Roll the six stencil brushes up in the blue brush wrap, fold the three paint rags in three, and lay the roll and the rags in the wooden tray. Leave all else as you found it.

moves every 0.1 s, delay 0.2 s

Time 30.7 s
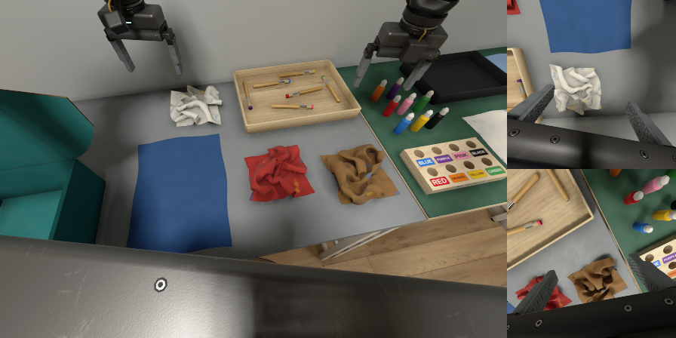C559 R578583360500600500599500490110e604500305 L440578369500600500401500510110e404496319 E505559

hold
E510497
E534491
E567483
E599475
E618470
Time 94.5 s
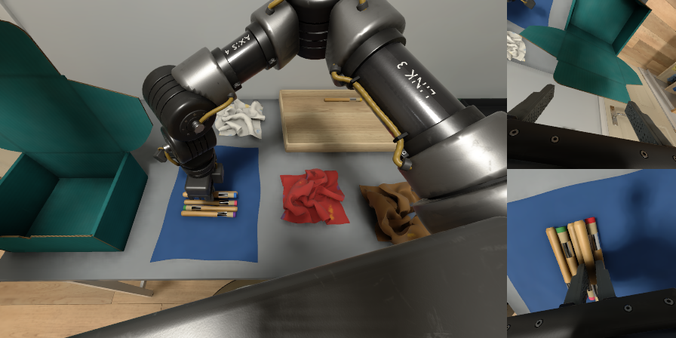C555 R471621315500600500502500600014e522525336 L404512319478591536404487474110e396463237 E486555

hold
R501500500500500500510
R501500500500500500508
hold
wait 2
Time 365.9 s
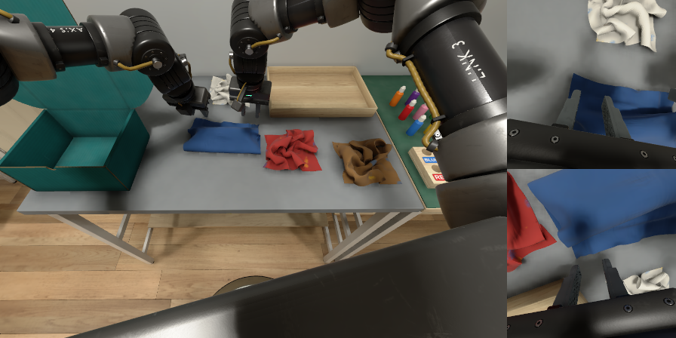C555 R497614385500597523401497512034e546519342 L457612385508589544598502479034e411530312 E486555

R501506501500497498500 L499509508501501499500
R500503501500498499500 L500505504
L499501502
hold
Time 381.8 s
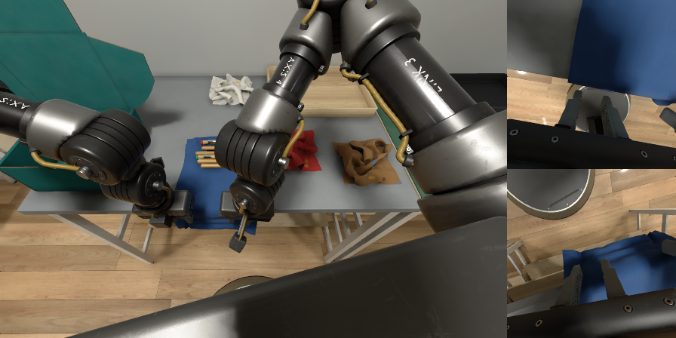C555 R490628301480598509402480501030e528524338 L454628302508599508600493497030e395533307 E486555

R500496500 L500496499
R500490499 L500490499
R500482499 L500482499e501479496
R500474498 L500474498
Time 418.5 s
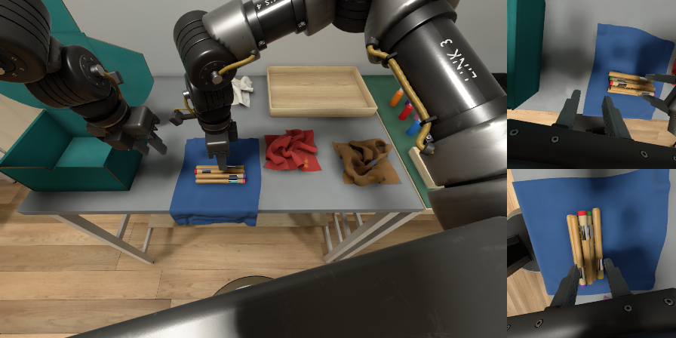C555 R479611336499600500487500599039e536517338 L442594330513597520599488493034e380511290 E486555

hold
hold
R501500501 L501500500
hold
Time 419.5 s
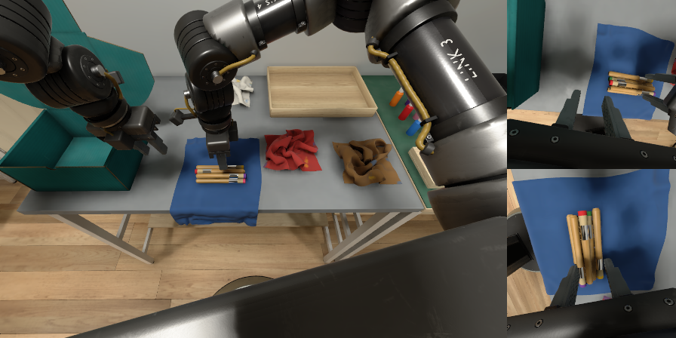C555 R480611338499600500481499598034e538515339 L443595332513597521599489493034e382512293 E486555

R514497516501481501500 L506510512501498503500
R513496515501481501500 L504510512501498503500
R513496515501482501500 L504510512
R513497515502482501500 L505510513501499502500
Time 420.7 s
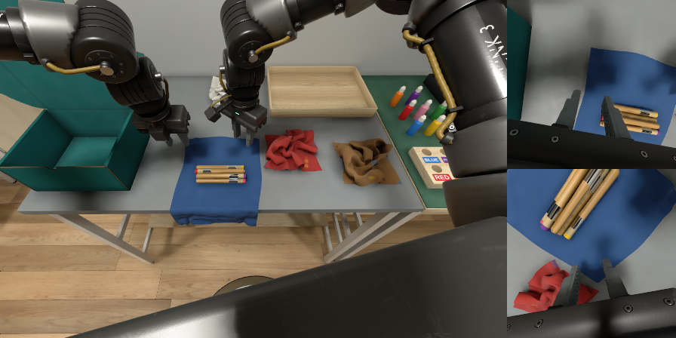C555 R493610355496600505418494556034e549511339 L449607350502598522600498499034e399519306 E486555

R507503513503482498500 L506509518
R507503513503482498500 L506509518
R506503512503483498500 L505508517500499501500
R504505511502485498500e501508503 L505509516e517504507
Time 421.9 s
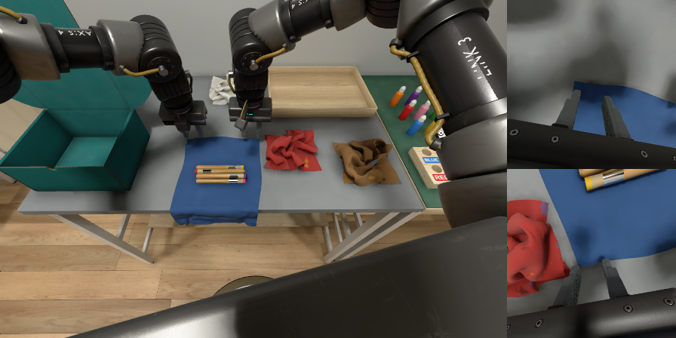C555 R498618367500599510400500501034e548518342 L454618367499598521600501500034e413528313 E486555

hold
hold
L500500500
hold
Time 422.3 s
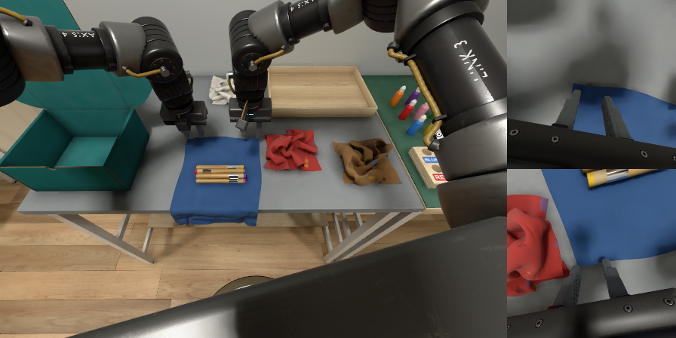C555 R498618367500599511400500500034e548518342 L454618367500598521600501499034e414528313 E486555

hold
L499500500
hold
hold
hold
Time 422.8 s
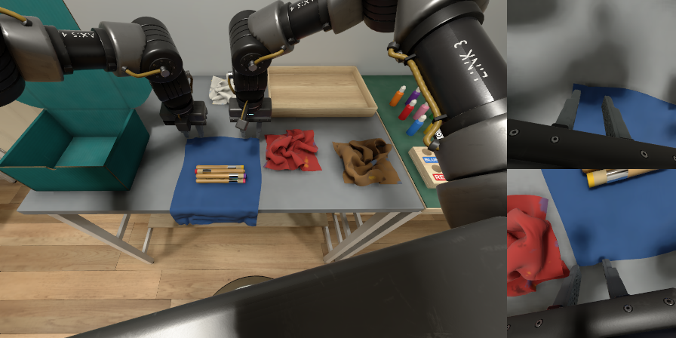C555 R498618367500599511400500500034e548518342 L454618367500598521600501499034e413528313 E486555

R499504502 L499504502501499500500
R499508504501501500500 L499508505
R498510505502501500500 L498510506502498499500
R498509506502501500500 L499510506
R499509504502501500500 L498509504502499500500
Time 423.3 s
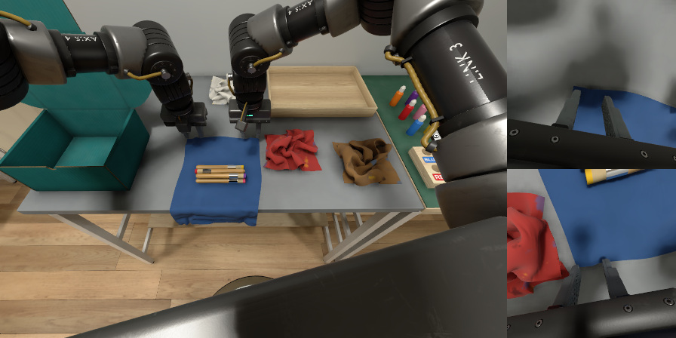C555 R497621368500599512400500501034e547520342 L454621369500597522600500501034e413530313 E486555

R500508503 L499508504
R500507502 L500507503
R500506502 L501506502
R500505501 L500505501
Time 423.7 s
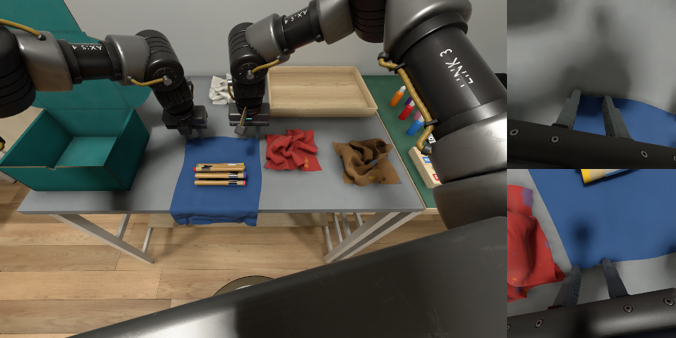C555 R497624370500599514400500502034e546522343 L453624370500597524600500502034e414533314 E486555

R500504500 L499504500
hold
R500502500
hold
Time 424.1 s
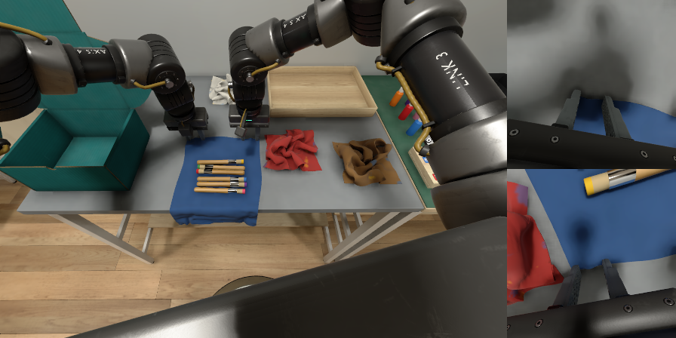C555 R497625370500599514400500502034e546524343 L453625371500597524600500502034e414534314 E486555

hold
R499502500500500500497 L500502500500500500497
L501502500
R498502500500500500497
L501502500499500500497
R498502500500500500497 L501502500
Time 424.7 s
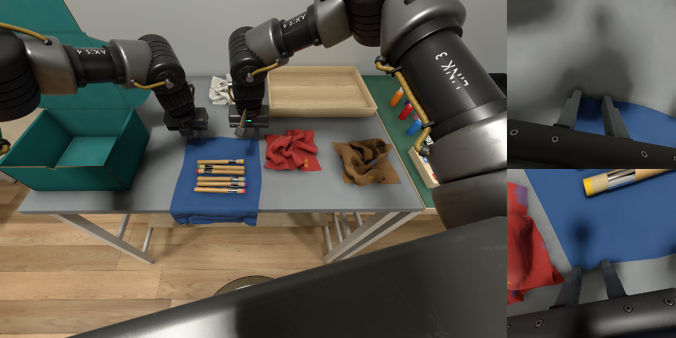C555 R497625370500599514400500502029e546524343 L453625371500597525600500502031e414534314 E486555

L502502500500500500497
R499502500500500500497
R499502501 L501502500500500500497
R498502501500500500497 L501502501
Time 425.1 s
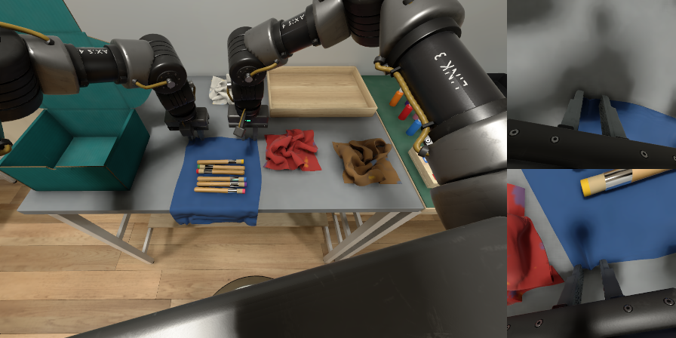C555 R496625370500599514400500502023e545524343 L454625371499597524600500502026e414534314 E486555

L501502501499500500497
R498502500500500500497 L501502500
L501502500500500499497
R498502500500499500497 L502502500
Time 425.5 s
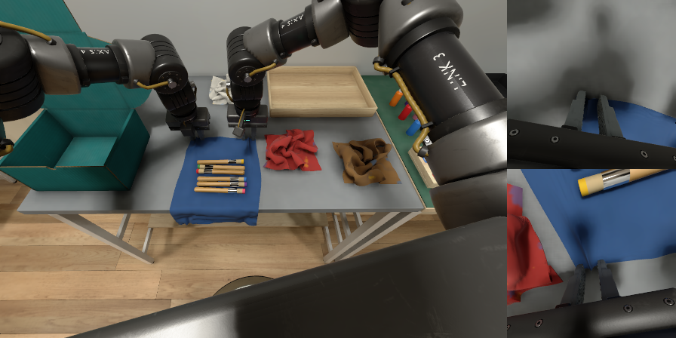C555 R495625371500599514400500502017e545524343 L454625371499597524600500502020e415534314 E486555

L501502500500500500497
R498502500499500500497 L501502500
L501502500500500500497
R499502500500500500497 L502502500
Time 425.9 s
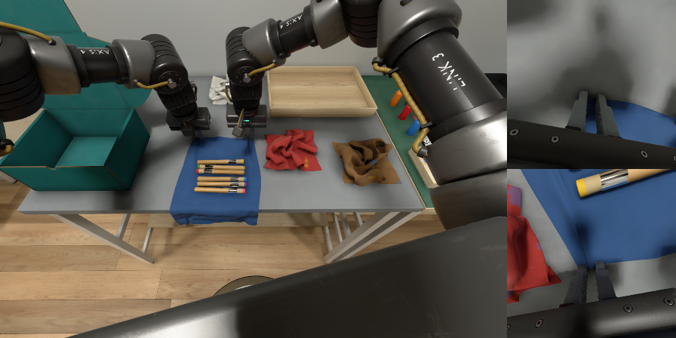C555 R495625371500599514400500501012e544524343 L455625371500597524600500502014e415534314 E486555

R498502500 L502502500500500500497
R498502500500500500497
L501502501499500500497
R499502500
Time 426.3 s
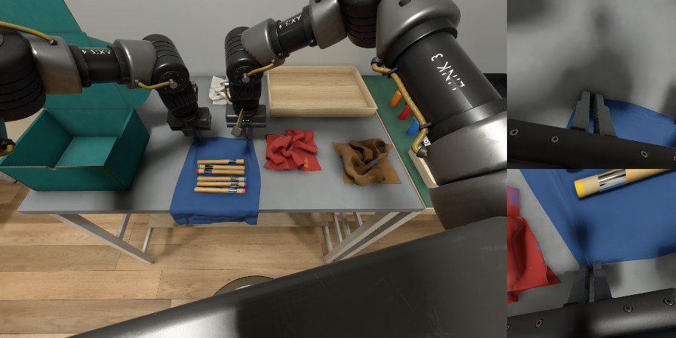C555 R494625371500599514400500501002e544524343 L456625371500597525600500502008e416534314 E486555

R499502500 L501502500
R498502500 L502502500
hold
R498502500 L502502500
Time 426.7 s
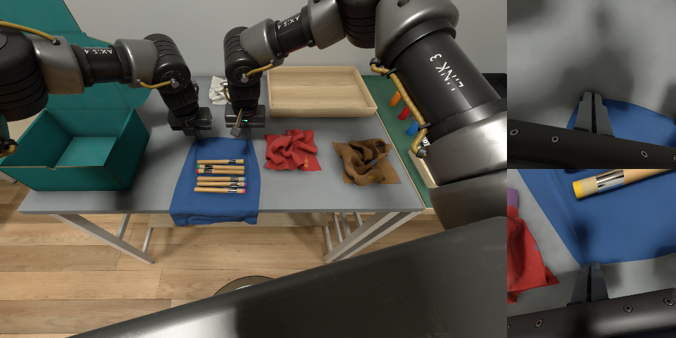C555 R494625370500599514400500502002e543524343 L456625371500597524600500502003e416534315 E486555

hold
hold
hold
R499502501500500500518
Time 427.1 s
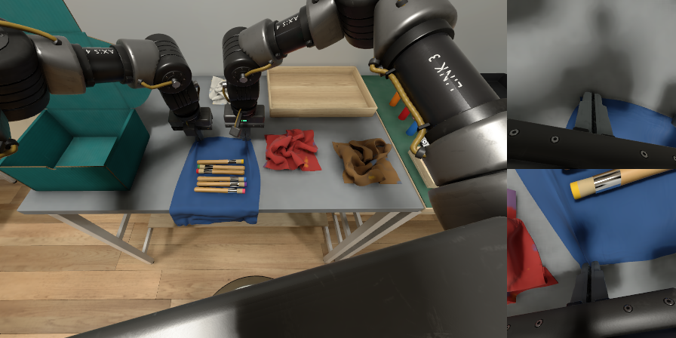C555 R493625370500599514400500502002e543524343 L456625371500597524600500502003e417534315 E486555

hold
hold
hold
hold
hold
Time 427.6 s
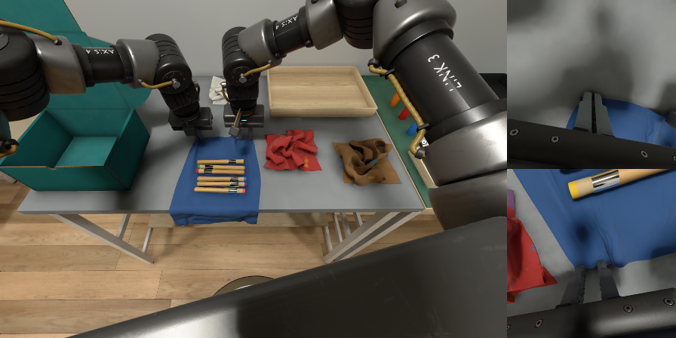C555 R493625371500599514400500502020e543524343 L456625371500597524600500502003e417534315 E486555

R501499500
R502493500500500501500
R502484500500500502500 L501502500
R503474500500501503500
R502475496499504503500
R501481490498510504500
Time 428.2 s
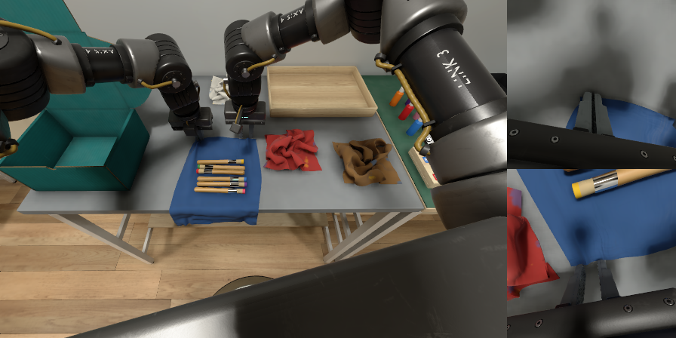C555 R494620370498599514400497502020e546520342 L456625371500597524600500502003e417534314 E486555

R500491489498511504500
R499496494
hold
hold
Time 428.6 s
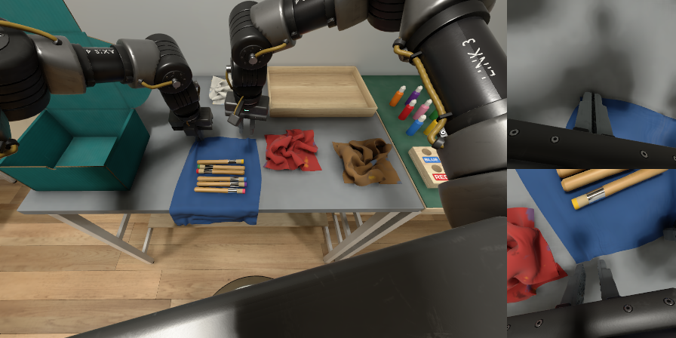C555 R494614367494599513401493513020e551518342 L456625371500597524600500502003e417534315 E486555

hold
hold
hold
R500498494498507502540
R499496487497514503540
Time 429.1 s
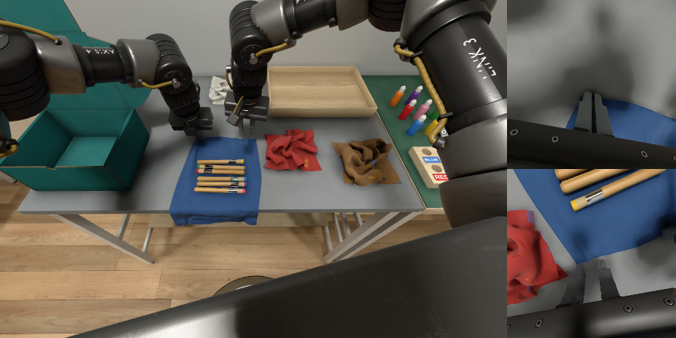C555 R494614367494599513401493513020e550518342 L456625371500597524600500502003e417534315 E486555

R499495484496518504540e509497500
R499494484496518504540
R499494484496518505540
R499494483496517504500
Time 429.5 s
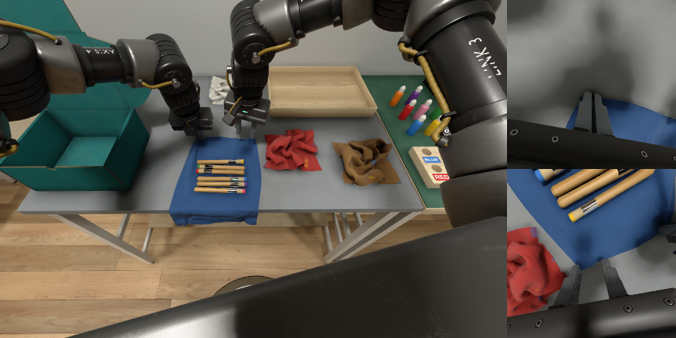C555 R494613362492599510406489532047e554517342 L456625371500597524600500502003e417534315 E486555

R499495483496518504500
R499494484496518504500
R499495484495518503500
R498496484495517503500
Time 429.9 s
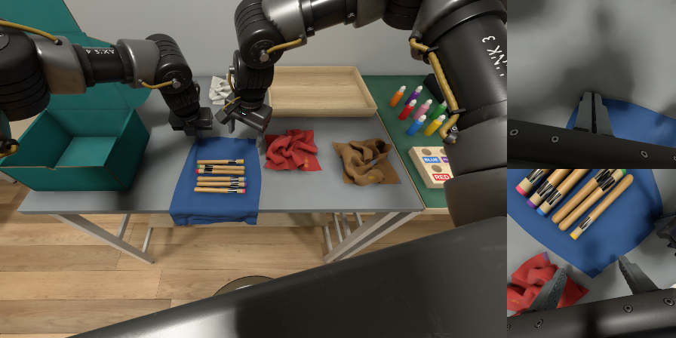C555 R493610355488599507417486555080e558518343 L456625371500597524600500502003e417534315 E486555

R495499482495517501500
R492501481496518500500
R490503480496518499500
R489504480496518499500e486501500
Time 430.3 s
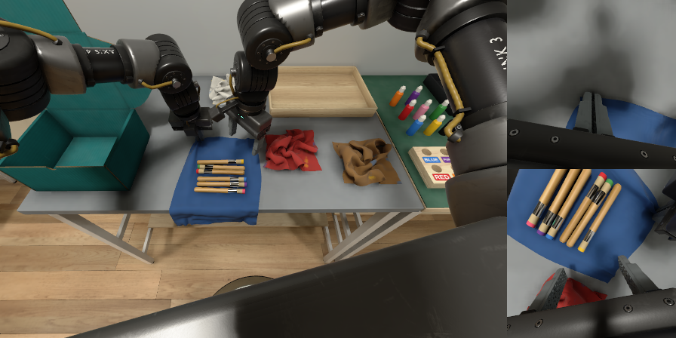C555 R492609349487599504434488574080e557519343 L456625371500597524600500502003e416534315 E486555

R490504481496518499500
R490503481496518499500
R490503481496518499500
R490503482496517499500
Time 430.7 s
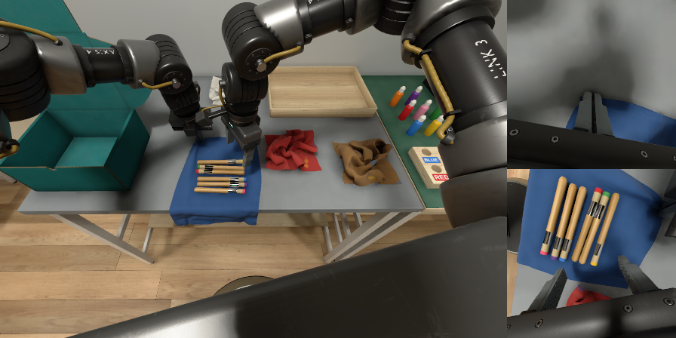C555 R488611341489599502455493589080e552520343 L457626371500597524600500502003e417534315 E486555

R491504483496516498500
R491503484496515498500
R492503485497514499500
R493503486498512499500
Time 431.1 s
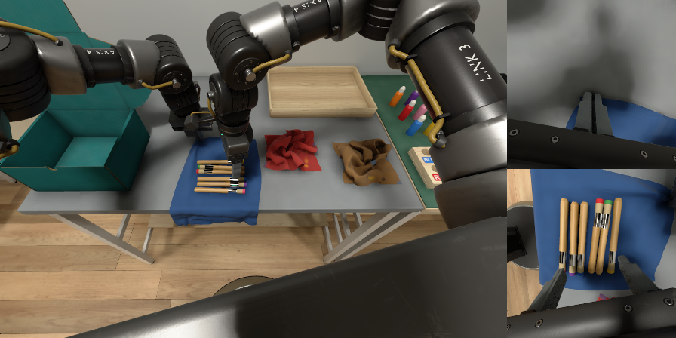C555 R484612333491600499476499597080e546522343 L456626371500597524600500502003e417534315 E486555

R494502488498511499500
R494502489498510499500
R494504488498508499500
R494507487499506498500
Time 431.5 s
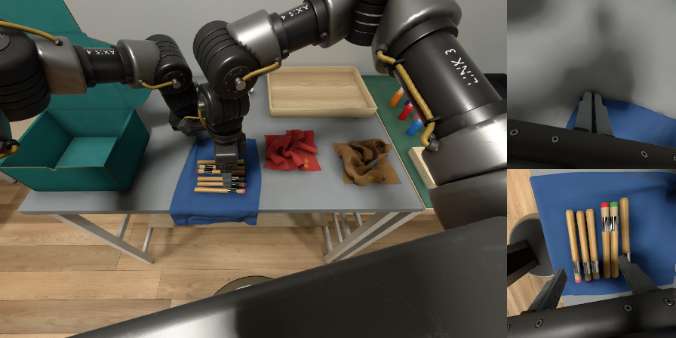C555 R481613328492600497494502600080e542524343 L456626371500597524600500502003e417534315 E486555

R495508487499504498500
R495508488e488501497
R497507491e492502498
R498506493
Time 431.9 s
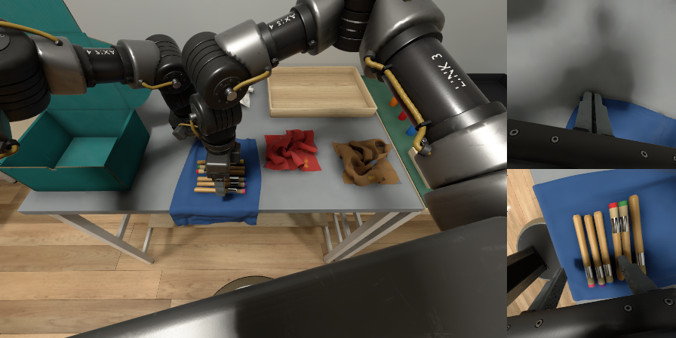C555 R479615323494600496501504600080e537525342 L457626371500597524600500502003e417534315 E486555

hold
hold
R500500500
hold
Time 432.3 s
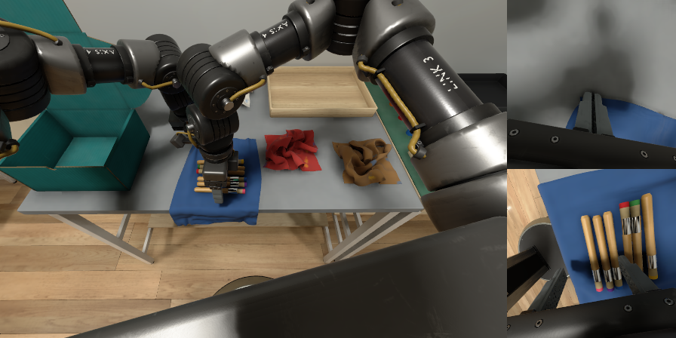C555 R478617320494600496501504600080e536526342 L457625371500597524600500502003e417534315 E486555

hold
R500500500500500499500
R500501500
R499503499
R499506498
R498508497
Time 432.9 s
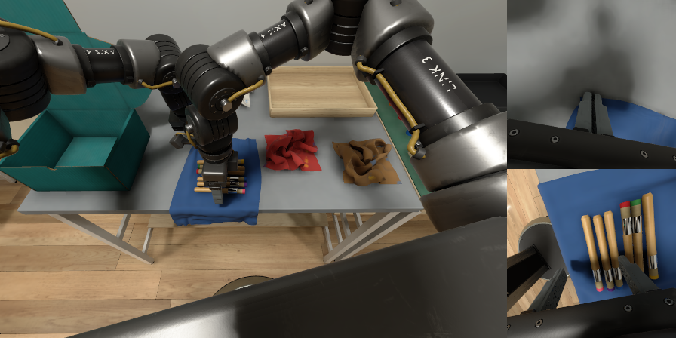C555 R478618320495600496501504600080e535526342 L457625371500597524600500502003e417534315 E486555

R498508497
R499506498
R500505498
R500504499
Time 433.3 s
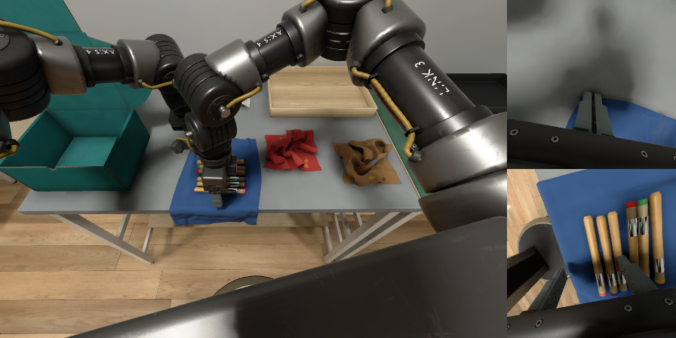C555 R477620319495600496501504600080e534529342 L457625371500597524600500502003e417534315 E486555

R500504500
R500502503
R500501505
R500501507
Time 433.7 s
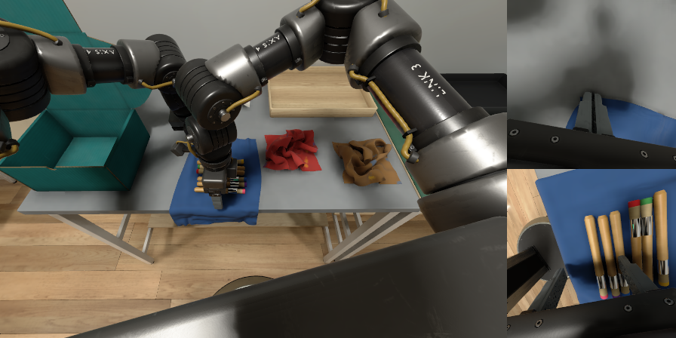C555 R477622319495600496501504600080e533530342 L457625371500597524600500502003e417534315 E486555

R500501507
R500500506
R500500506
R500501506
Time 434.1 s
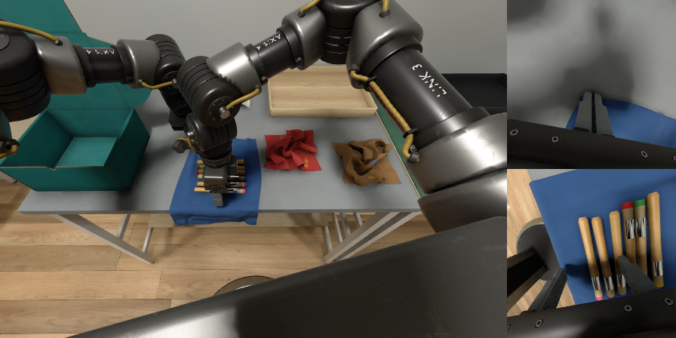C555 R477622321495600496501504600080e534530342 L457625371500597524600500502003e417534315 E486555

R500500505
R500496503500500501500
R500491503500500502500
R500491510501500503500
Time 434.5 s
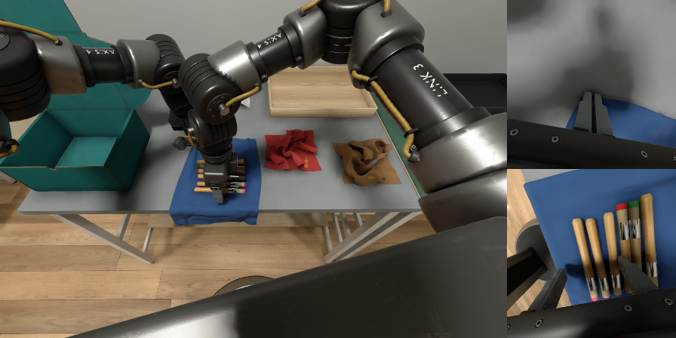C555 R477621323495600496501504600080e535529342 L457625371500597524600500502003e417534315 E486555

R501493518501500504500
R501496523501500505500
R501498524501500505500
R501499523502500505500
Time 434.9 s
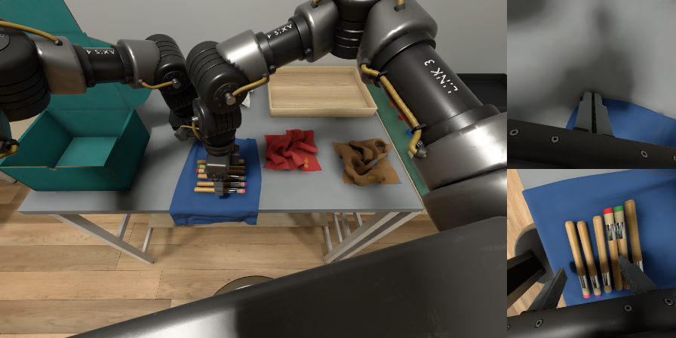C555 R478618329489599498501503600080e541528343 L457625371500597524600500502003e417534315 E486555

R501500521502501504500e512499502
R501500518501500503500
R501501514501500503500
R500502511
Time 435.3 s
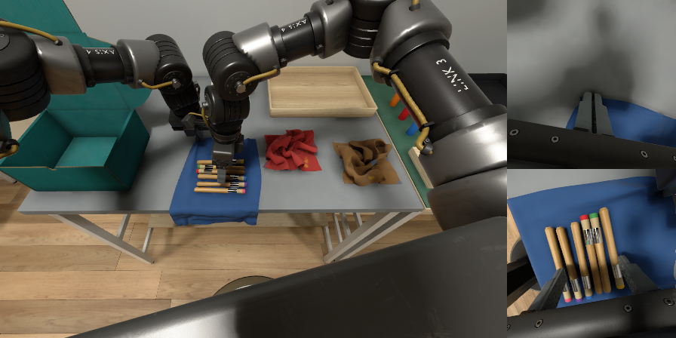C555 R478618337484599500501501600080e546528344 L456626371500597524600500502003e417534315 E486555

R500503508500500502500
hold
hold
hold
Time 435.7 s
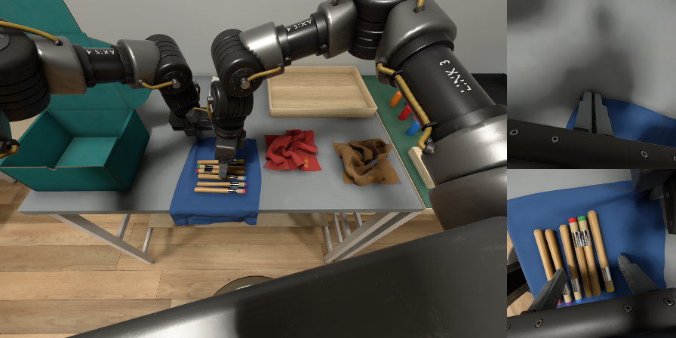C555 R478619341481598500501501600080e549530345 L457626371500597524600500502003e417534315 E486555

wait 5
R499503500
R499507499
R500510499500501500500
R500510500
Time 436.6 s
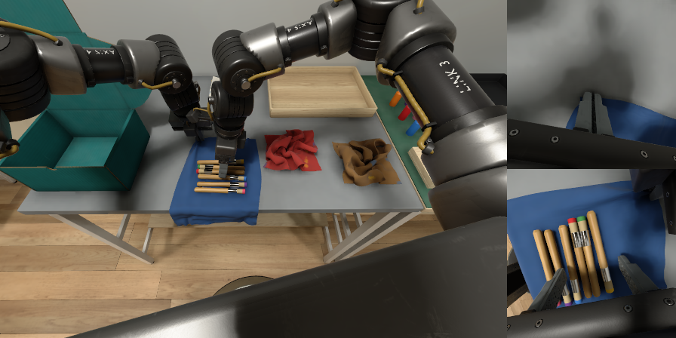C555 R478620341481598500501500600080e548531345 L456626371500597524600500502003e417534315 E486555

R500509500
R500508499
R500506499
R500505500
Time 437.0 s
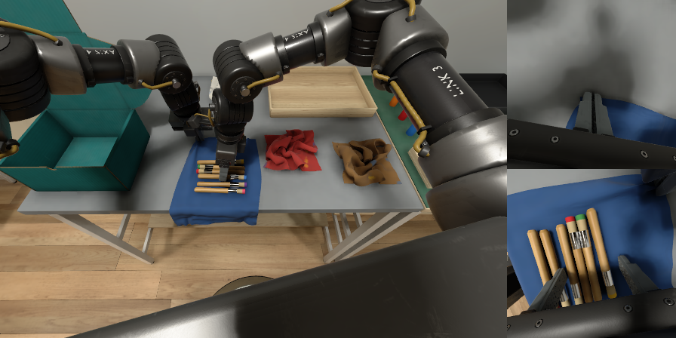C555 R478624340481598500502500600080e548533346 L456626371500597524600500502003e417534315 E486555

hold
hold
hold
R500500500500500500497
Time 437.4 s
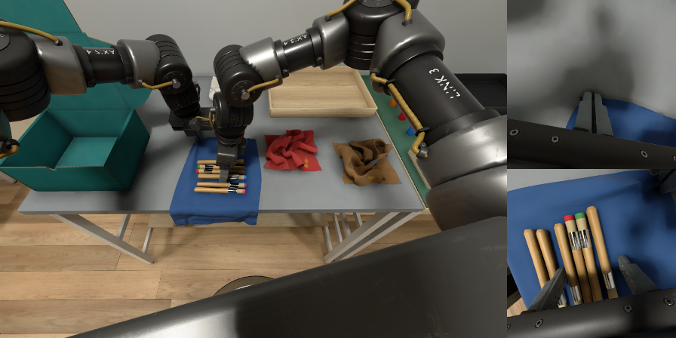C555 R478625340481598500502500600080e548534346 L456626371500597524600500502003e417534315 E486555

R500500499500500500496
R500500499500500500497
R500500499
R500500499500500500497
R500500498
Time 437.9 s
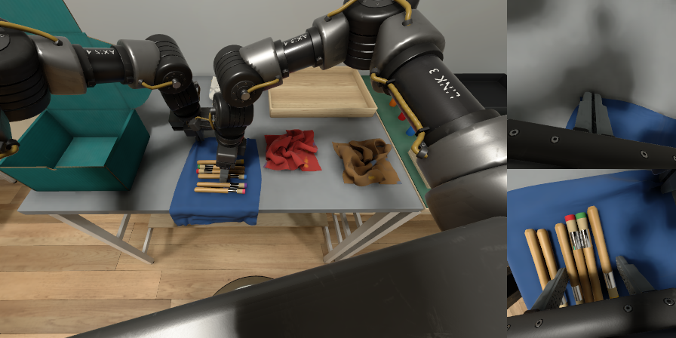C555 R478625340481598500502500600074e548534346 L456626371500597524600500502003e417534315 E486555

R500500498500500500497
hold
R500501499500500500497
hold
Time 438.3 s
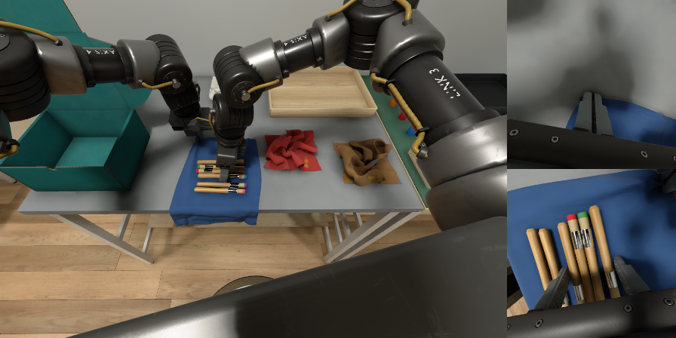C555 R478625339481598500502500600068e548534346 L457626371500597524600500502003e417534315 E486555

R500500499500500500497
R500500499
R500500498500499500497
hold
